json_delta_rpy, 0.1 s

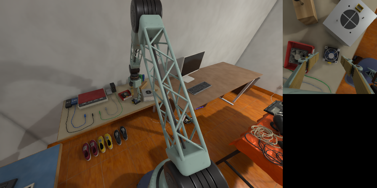R 818 -144 82, 1 0 -100, -97 -26 -1, 100. Camera 55 171 796, 68 -35 -64, -46 -89 0

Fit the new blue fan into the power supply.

{"arm": {"position": {"x": -1.2, "y": -0.5, "z": -2.3}, "rotation": {"roll": 0.0, "pitch": 0.0, "yaw": -1.0}}}
